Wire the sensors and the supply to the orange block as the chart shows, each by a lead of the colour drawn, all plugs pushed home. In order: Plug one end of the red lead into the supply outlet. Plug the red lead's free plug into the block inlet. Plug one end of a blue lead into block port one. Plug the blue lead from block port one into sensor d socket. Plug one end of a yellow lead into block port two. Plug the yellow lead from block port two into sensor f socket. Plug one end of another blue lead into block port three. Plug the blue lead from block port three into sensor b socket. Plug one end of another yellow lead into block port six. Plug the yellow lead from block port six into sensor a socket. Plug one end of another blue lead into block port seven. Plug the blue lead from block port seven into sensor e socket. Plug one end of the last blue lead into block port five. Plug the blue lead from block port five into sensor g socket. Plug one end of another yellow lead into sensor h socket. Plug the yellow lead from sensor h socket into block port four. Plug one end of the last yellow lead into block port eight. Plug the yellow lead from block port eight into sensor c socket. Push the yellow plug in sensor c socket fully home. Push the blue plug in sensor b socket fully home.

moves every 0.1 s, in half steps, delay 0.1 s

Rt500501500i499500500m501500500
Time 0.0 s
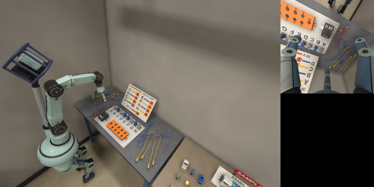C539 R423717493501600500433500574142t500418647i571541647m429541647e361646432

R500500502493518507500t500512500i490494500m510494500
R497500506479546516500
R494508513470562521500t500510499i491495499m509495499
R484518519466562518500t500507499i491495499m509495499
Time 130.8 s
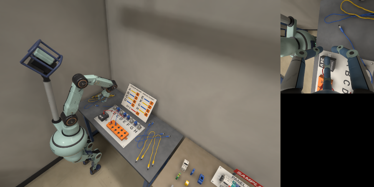C539 R411748520440580493575559529027t500478647i519510646m482510646e392655472

R448588563485540526500
R461600548485538524500
R471602533486532522500
R478588520491522515500
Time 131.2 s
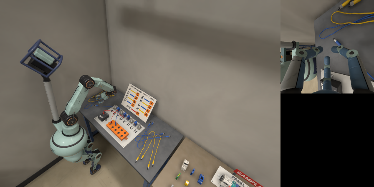C539 R400767533426567502567574501027t500478647i519510646m482510646e400664484

R486566510
R489546502
R494528501
R498516502
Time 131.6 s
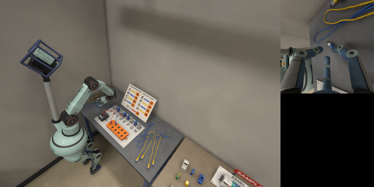C539 R397780535423564506564577495027t500478647i519510646m482510646e406673491

hold
hold
hold
hold
R483514505500496500500
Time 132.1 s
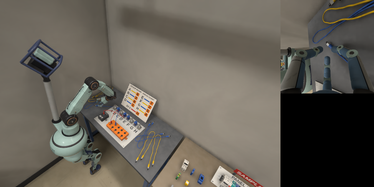C539 R397781535424564506564577495027t500478647i519510646m482510646e407674491

R470526509500490500500
R474530507
R485526503
R492522499
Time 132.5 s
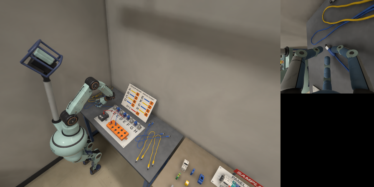C539 R392787536423564502564577498027t500478647i519510646m482510646e406677495

R494520499
R496516499
R498512502
R498508500i500502501m499501501
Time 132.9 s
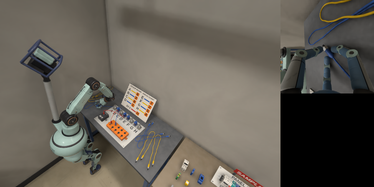C539 R391790536423564502564577498025t500478647i519508646m482508646e407678497

Rm499503501
Ri500505502
Rm499505502
Rt500499500i490497501m510497501
Ri483495494m516494495
Rm514495495
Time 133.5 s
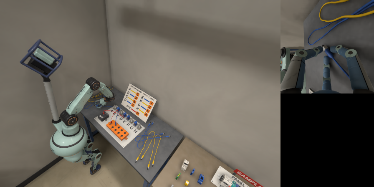C539 R391790536423564503564577498023t500478647i517506647m483507646e407678497

Ri488500495m510499496
Ri489502496m510501496
Ri490502496
Ri490501496
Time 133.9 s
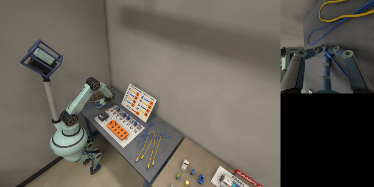C539 R391790536423564502564577498017t500477647i512504646m487504646e407679497

hold
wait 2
R500490500
R500476500
R500458500
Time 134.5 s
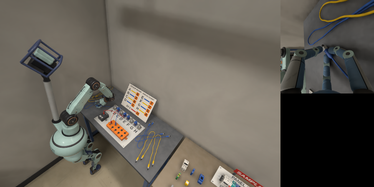C539 R391789536423564502564577498017t500477647i512505646m487505646e406677496

R500440500500498500500
R504416503509490498500
R511398506518480493500
R530398512527472489500
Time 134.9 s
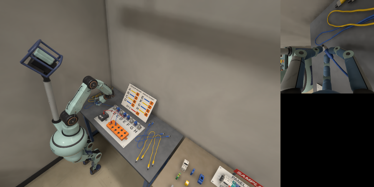C539 R392776536424565502565576502017t500477647i512506646m487506646e402670491

R551408520533468488500
R573420526533466488500
R584434528528468489500
R595442528528470489500
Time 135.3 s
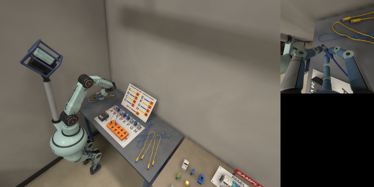C539 R402756540430572501568565533017t500477647i512506646m487506646e398664485

R598450520528470489500
R600452510528470489500
R599454502528472489500
R602456488531470487500
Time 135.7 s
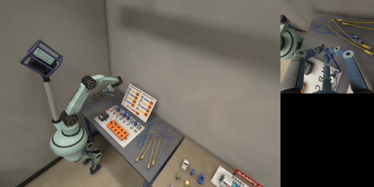C539 R426742545437578502560547564017t500477647i512506646m487506646e406669486

R602460476531468487500
R602464464533468488500
R602468456535466488500
R598476443535464486500
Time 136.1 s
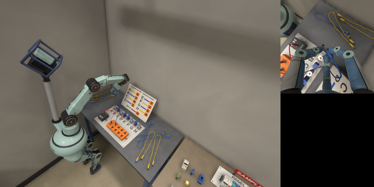C539 R449733539444582507545524586017t500477647i512506646m487506646e415675483

R591486436535464484500
R581498427537464485500
R573512424537462485500
R563526424538462483500
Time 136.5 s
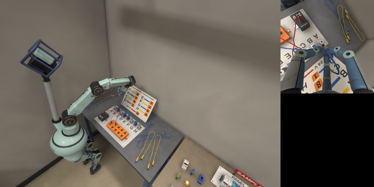C539 R468731524449585516520494598017t500477647i512506646m487506646e423677475

R553540424540460483500
R542554428540460483500
R534568437540460483500
R524576446540460481500
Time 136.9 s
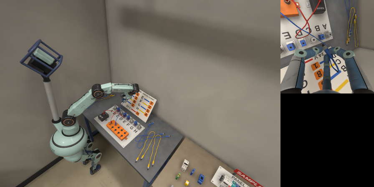C539 R480741509453584527488464592017t500477647i512506646m487506646e427677466

R515580454540460481500
R509572463540458481500
R505560474540458481500
R503548486535462484500
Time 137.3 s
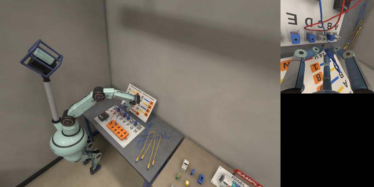C539 R483757500454580538456442569017t500477647i512506646m487506646e431680461

R501538494529470487500
R500530498516484493500
R500524498505494497500
R500514500
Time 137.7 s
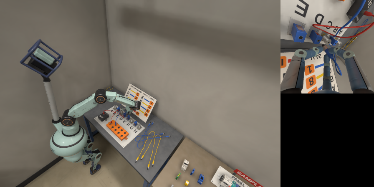C539 R483765498452576543441435548017t500477647i512506646m487506646e434684460

hold
hold
hold
hold
R503510496506500501500
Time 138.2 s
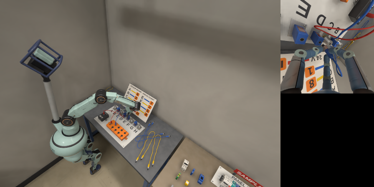C539 R483767499452576543441435548017t500477647i512506646m487506646e434684460

R505518493510500502500
R505516495508500501500
R502512498
R500508502
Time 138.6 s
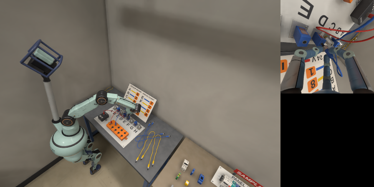C539 R484770498451573547441432545017t500477647i512506646m487506646e436687459

R499506504
R499506506
R499506506
R500506502
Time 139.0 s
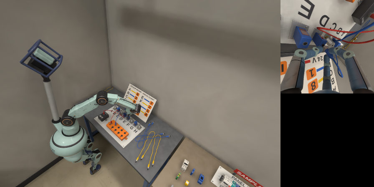C539 R484771499451573547441432545018t500477647i512507646m487506646e437687460

hold
R500504498
hold
hold
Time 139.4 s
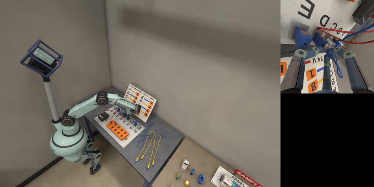C539 R484772499451573547441432544018t500477647i512507646m487506646e437688459

hold
hold
R500504498
R500508498
R500510498
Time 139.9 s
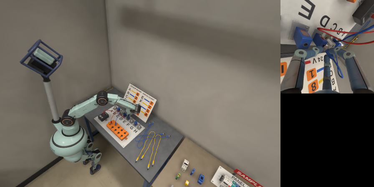C539 R484772498451573547441432544018t500477647i512508646m487506646e437688459

R500512498
hold
hold
R500506500
hold
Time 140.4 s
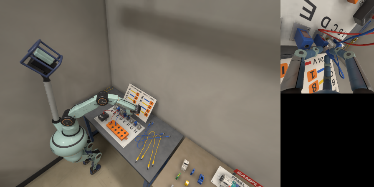C539 R484773498451573547441432544019t500477647i511509646m487508647e437688459

hold
R500502500498500498500i495498498m505499498
R500498500495500495500i500499500m501500500
R498494502483500485500t500498500i502501500m498501500
R495494503471500470500t500496500i503502500m497502500
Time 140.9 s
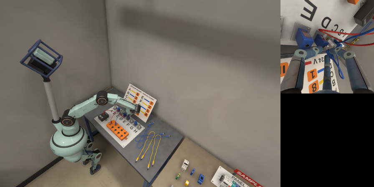C539 R484772498455578543438438548021t500477647i513509647m485508647e435685460

R491494506461500460500t500499500
R490492508454500453500t500501500
R488494510454500453500
R486496512457500457500i504502500m497502500
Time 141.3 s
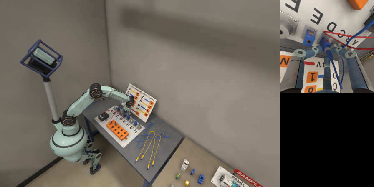C539 R483772498480596519425473560025t500476647i515511646m483510647e423673465

R490498510469500470500i505501500
R495498507483500483500
R498500502493500493500
hold
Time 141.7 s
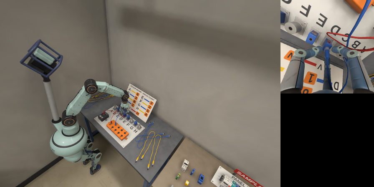C539 R482771500500600501422499563030t500477647i519512646m481511647e412665470

hold
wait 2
R502500502t500505500i496497500m505497500
R503502505
Rt500505500i496497500m505497500
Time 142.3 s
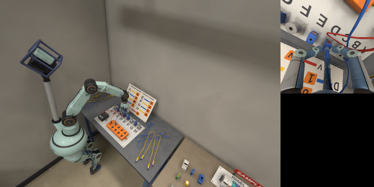C539 R482771500500600501422500563026t500479647i518511647m482510647e412666471

Rt500505500i496497500m505497500
Rt500505500i496498500m505497500
R500502500t500505500i496498500m505497500
Rt500505500i495498500m505497500
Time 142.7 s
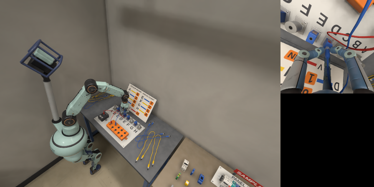C539 R482772500500600500422500563014t500485647i514508647m488507647e412666471

R500504500t500503500i495497500m501499499
R500506498504500499500t500513493i484491490m517490489
R501510496508500499500t500526484i469482476m532482474
R501512496t500534475i461477461m540477460
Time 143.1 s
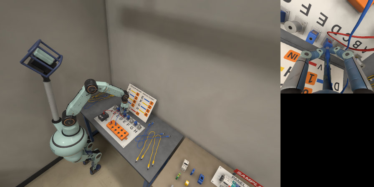C539 R482772500500600502422499563009t500488647i512507647m490506647e412666470

R501516496i462478462
R500520500m539477461
R499522504t500531477i462478463
R500522500
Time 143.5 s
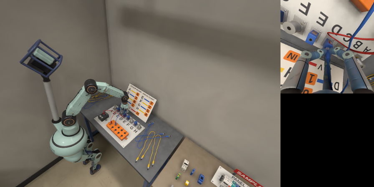C539 R482774500500600504422498563006t500490646i511507646m491506646e413666470

R500516498
R500518498
R500518500
R500516500
R500514500
R500512500
hold
